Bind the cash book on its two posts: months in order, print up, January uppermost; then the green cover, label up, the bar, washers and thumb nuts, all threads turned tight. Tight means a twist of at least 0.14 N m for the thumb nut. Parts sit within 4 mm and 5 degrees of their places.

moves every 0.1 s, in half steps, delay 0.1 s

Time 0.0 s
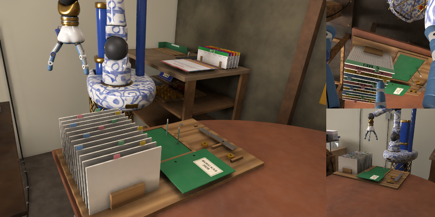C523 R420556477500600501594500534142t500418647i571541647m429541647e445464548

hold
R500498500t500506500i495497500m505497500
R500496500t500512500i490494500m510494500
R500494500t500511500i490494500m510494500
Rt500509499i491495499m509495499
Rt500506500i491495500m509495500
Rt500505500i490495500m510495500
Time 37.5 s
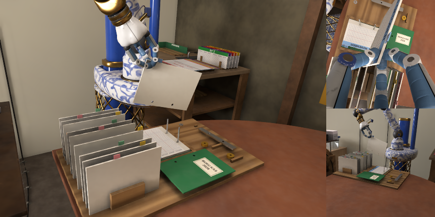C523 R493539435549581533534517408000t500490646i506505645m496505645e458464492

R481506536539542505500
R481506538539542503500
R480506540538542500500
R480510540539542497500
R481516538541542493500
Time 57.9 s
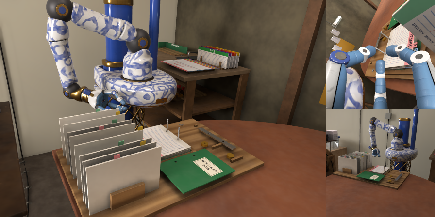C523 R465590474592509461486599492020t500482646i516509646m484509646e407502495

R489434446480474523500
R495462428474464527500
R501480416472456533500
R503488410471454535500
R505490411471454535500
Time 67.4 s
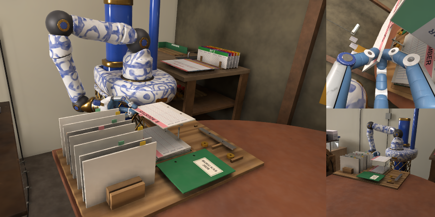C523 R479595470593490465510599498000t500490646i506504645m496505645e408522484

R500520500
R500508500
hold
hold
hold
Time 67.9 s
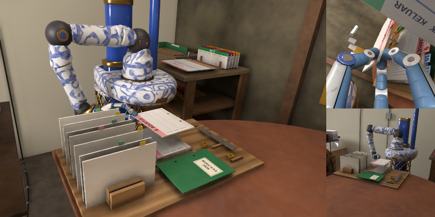C523 R479601470593490464510599499000t500490646i506504645m496505645e407528484

R500504500499504502500
R498508499499506502500
R498514499499508502500
R498516499500506500500
R500516500500504500500
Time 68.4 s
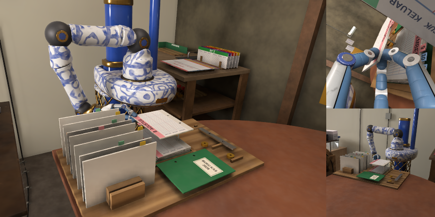C523 R479603470592491461509600498000t500490646i506504645m496505645e406529485

R500514500
R500512500500502500500
R500510500
hold
hold
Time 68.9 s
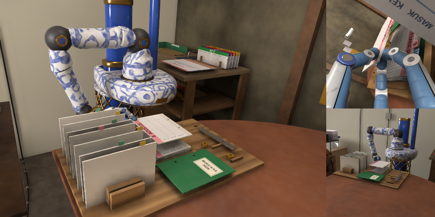C523 R479606470591492459508600498000t500490646i506504645m496505645e405533485

hold
R500502500499500504500
R499506502499500508500
R501510503498500512500
R501514503497500516500t500519489i479487484m521486483
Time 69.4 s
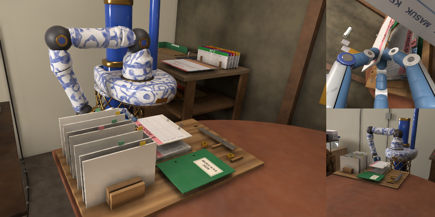C523 R479607470591494459505600498000t500490646i506505645m496504645e405532485

R502514501497500516500t500507497i492495495m508495495
R500510500498500512500t500499500i501500500m500501500
R500508500499500508500t500499500m500501500
R500506500t500498499i502500499m499501499
Rt500498499i502500499m499501499
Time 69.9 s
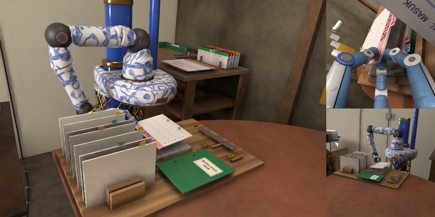C523 R479611470591503459494600496004t500488647i507507646m494506646e406529485

Rt500495500i506502500m495503500
R500500500t500495500i506502501m492503500
Rt500497500i506502501m491503500
Rt500499500i505501501m495501501
R497500501
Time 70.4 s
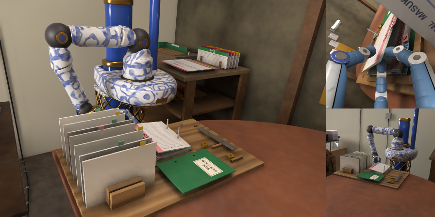C523 R479611470591504459494600496017t500482646i513509646m487509646e406530485

R490500503i501500500m499499501
R481498506
R471496509
R466486514m500498500
R463472517
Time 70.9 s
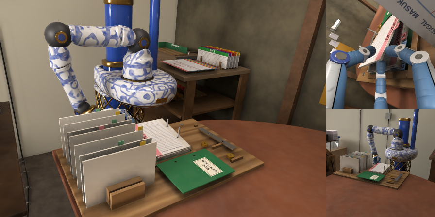C523 R475611471591504459494600496021t500482646i516509646m484510647e405529486

R463442515497498503500
R466410507495498509500m501500499
R471388498492496512500
R475376493490494511500m500501500
R477390481487486514500
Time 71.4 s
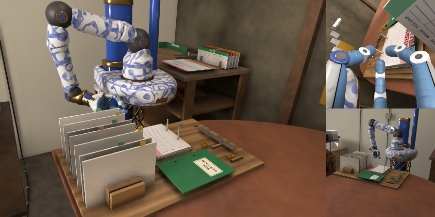C523 R466594474591508459488599493020t500482646i516509646m485508646e408508491

R479416469481478519500
R480446453474466525500
R482470441469458528500
R484486435467454529500
R484490435466454531500
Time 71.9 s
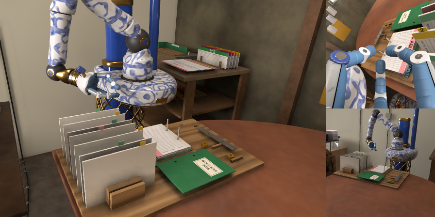C523 R460575466595521479473591470020t500482646i516509646m484509647e423484491

R484490435467454533500
R484488435467454533500
R486490436468452531500
R486490436466452531500
R486490436466454533500
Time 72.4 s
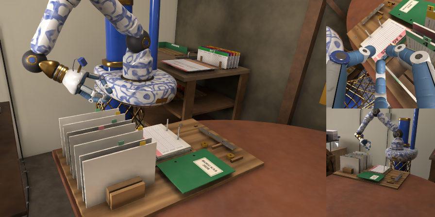C523 R456573450588547510471569433020t500482646i516509646m484509647e433481484

R487490439467454533500
R487488439467454533500
R487490439467454533500
R487490440466454533500
R489490441467454533500
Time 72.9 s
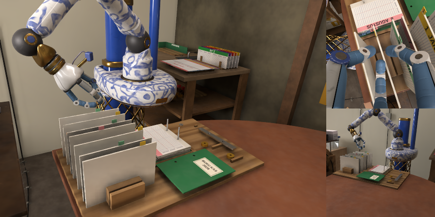C523 R451572434562575524490538408020t500482646i516509646m484509647e443480479

R487490440467454533500
R487492440467454533500
R486492442466452533500
R488492443466452533500
R487496445467456533500
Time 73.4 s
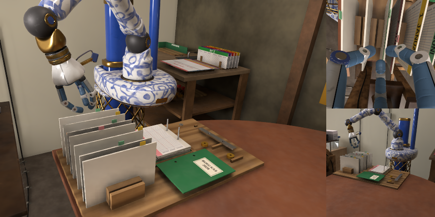C523 R446570418527594518524512404020t500482646i516509646m484509647e452477477

R487502447471460530500
R485516452477468524500
R485534459484480516500
R487542470493490508500
R492536480497498503500
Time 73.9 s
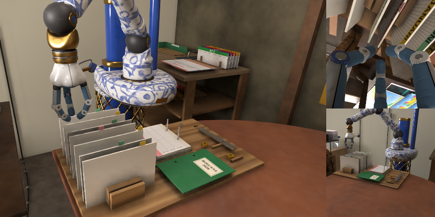C523 R442573404502600501553500415020t500482646i516509646m484509647e457476476

R494522492
hold
hold
hold
hold
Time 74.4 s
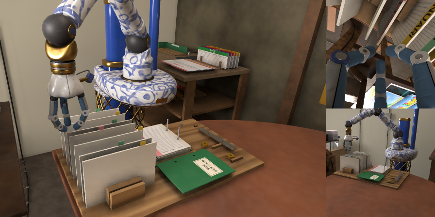C523 R440578402500600500554500416020t500482646i516509646m484509647e457479473

R509518510
R516534514
R513542511
R505540504t500503500i498499500m503499500
R501534503t500505500i496498500m505497500
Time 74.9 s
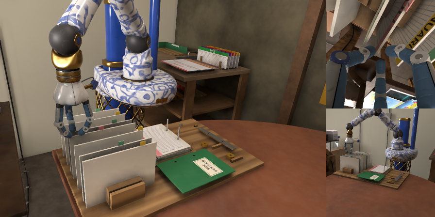C523 R443584404500600500554500416020t500482646i515509646m484509647e457480472

R502526501
R500516500t500505500i496498500m505497500
R500510500t500505500i496498500m505497500
Rt500503500i496498500m505497500
Rt500499500i498499500m505496499
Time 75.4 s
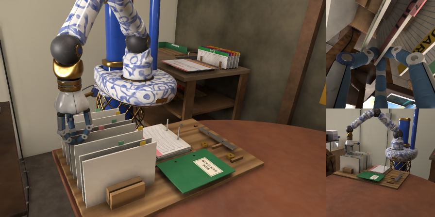C523 R443590404500600500554499416007t500489647i510507647m491506647e457482470

Rt500502499m502498498
Rt500512494i489492492m513491491
Rt500521489i478487484m523486482
R500492500t500522487i477486482m524484480
R500482500t500519489i482488486m520486484
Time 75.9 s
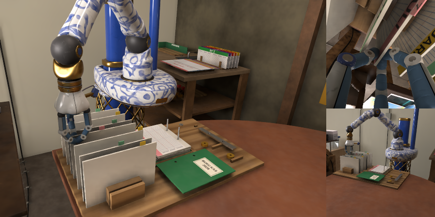C523 R443590404500600500554500416001t500490646i506505645m495505646e457482470

R506462502t500517490i483489487m518487486
R511442506t500516491i484489489m516487488
R521420513501500498500t500515491i485490489m515488488
R531408521504500495500t500515492i486490490m514488489
R545406530508500488500t500514492
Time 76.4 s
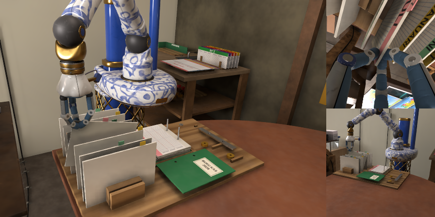C523 R446576406501600500553499415001t500490646i506505645m495505645e459476475

R557412538513498481500i487491490m513489490
R565418544518498472500i487491491m514490490
R572420548522500467500
R574426549522500467500
R576432549522500467500
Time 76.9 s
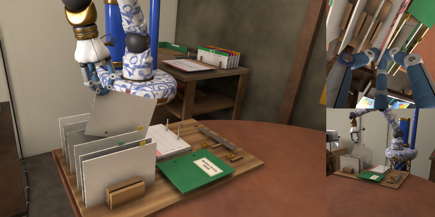C523 R462554416521597512554499416001t500490647i506505645m496505645e461468485

R579444553521500469500
R581456553519500470500
R583464554518498472500m513490490
R578468550517498476500
R560476540513500481500
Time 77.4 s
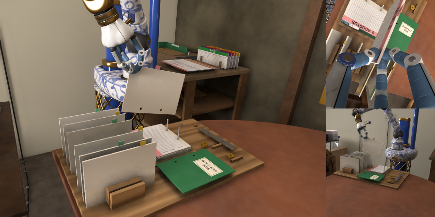C523 R484541430543586527554499416001t500490647i506505645m496505645e463464491

R541484527509500486500
R521492513505500491500
hold
hold
hold
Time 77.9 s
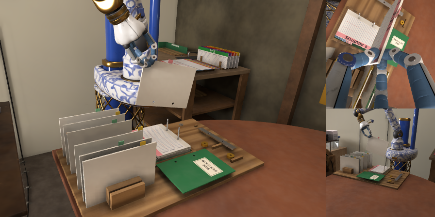C523 R492538435549581531554499416001t500490647i506505645m496505645e464462493

R498500506506506500500t500520488i480487484m520486483
R494500511513514505500t500524484i475484478m526483477
R491502520523526508500t500525483i474484477m526482476
R488504528528536510500
R487504532535542510500
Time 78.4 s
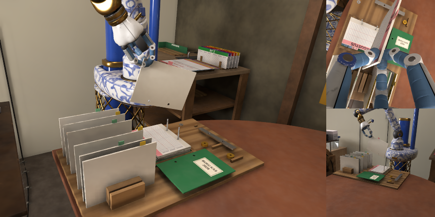C523 R490539438551580533542511410000t500491646i506505645m496505645e464462494

R485504533537544509500t500524484
R485506531539542505500
R485506531539542503500
R485508533540542499500
R482510534539542497500
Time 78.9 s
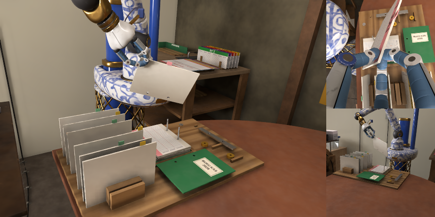C523 R487540447560571537504544410000t500490646i506505645m496505645e464461496

R483518532539542492500
R485524533539542490500e472508497
R485534533539542486500
R484544535537542483500
R484554535536540481500
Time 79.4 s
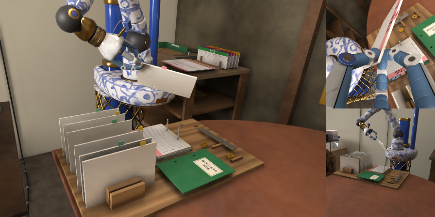C523 R484546455579552532479573434000t500490646i506505645m496505645e458462495

R484562535534540480500
R482566534533540478500
R484566535532540475500
R486574535531540472500
R486582535529540472500
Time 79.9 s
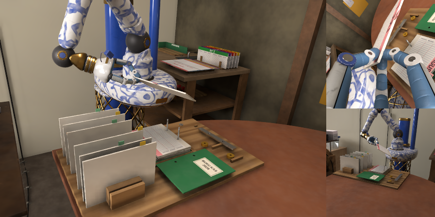C523 R480562464596526511478592469000t500490646i506505645m496505645e445471488

R489588532526540469500
R493594527524540468500
R497596520522540467500
R502594513519536470500
R504586508512528477500
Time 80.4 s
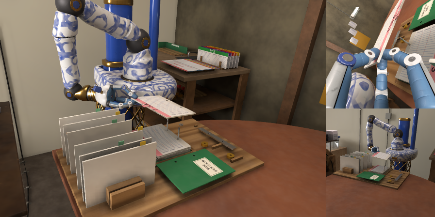C523 R478585469598498478501600494000t500490646i506505645m496505645e421501479

R505576504508518484500
R504558501504510493500
R502538501
R500520500
hold
